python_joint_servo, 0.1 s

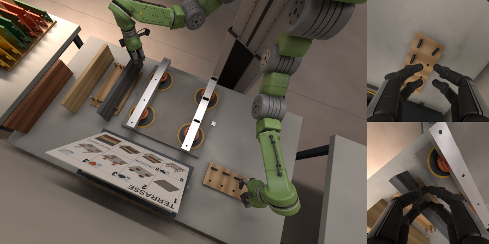R joints 16 -28 70 72 121 153 16, 424 -274 967, 1 9 -100, 8 99 9, 0, tips 19 -6 146, 18 7 146, -18 6 146, -18 -6 146. L joints 44 4 44 59 52 -137 -117, 413 523 928, 0 0 -100, 57 82 0, 19, tips 19 18 146, 18 -17 147, -18 -18 146, -18 17 147. Torso joints 789. Base. Camera 634 304 1691, -25 -23 -94, -79 61 6
right.servo_j([0.285, -0.487, 1.218, 1.261, 2.109, 2.679, 0.278])
right.gripper.move(0.000)
right.move_thumb(0.019, -0.006, 0.146)
right.move_index(0.018, 0.007, 0.146)
right.move_middle(-0.018, 0.006, 0.146)
right.move_ring(-0.018, -0.006, 0.146)
left.servo_j([0.773, 0.078, 0.764, 1.034, 0.907, -2.400, -2.047])
left.gripper.move(0.019)
left.move_thumb(0.019, 0.018, 0.146)
left.move_index(0.018, -0.017, 0.147)
left.move_middle(-0.018, -0.018, 0.146)
left.move_ring(-0.018, 0.017, 0.147)
torso.move(0.789)
base.move(0.000, 0.000, 0.000)

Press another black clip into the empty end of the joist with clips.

right.move_thumb(0.019, -0.003, 0.145)
right.move_index(0.018, 0.003, 0.144)
right.move_middle(-0.018, 0.002, 0.144)
right.move_ring(-0.018, -0.002, 0.144)
left.servo_j([0.784, 0.078, 0.776, 1.007, 0.890, -2.370, -1.917])
left.gripper.move(0.018)
left.move_thumb(0.019, 0.017, 0.146)
left.move_middle(-0.018, -0.017, 0.146)
